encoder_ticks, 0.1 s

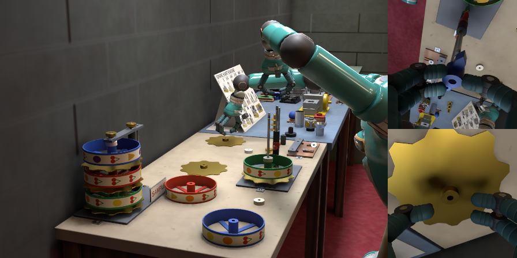R joints 110 57 -80 55 88 -71 -40, 732 -303 36, 29 -4 -96, 42 90 9, 40, tips 0 -29 129, 12 28 131, -12 28 131. L joints 151 59 -91 97 -46 76 84, 450 5 274, -4 -33 -94, 95 27 -13, 15, tips 0 18 130, 12 -13 131, -12 -14 131. Torso joints 366. Base. Camera 82 1750 597, 35 -90 -24, -93 -36 -1
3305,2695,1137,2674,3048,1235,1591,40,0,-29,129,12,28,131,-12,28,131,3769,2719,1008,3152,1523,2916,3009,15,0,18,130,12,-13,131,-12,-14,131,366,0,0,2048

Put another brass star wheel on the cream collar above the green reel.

3305,2696,1137,2676,3048,1235,1592,40,0,-29,130,12,29,131,-12,29,131,3768,2719,1008,3153,1522,2915,3009,0,0,4,121,12,0,123,-12,-2,125,366,0,0,2048
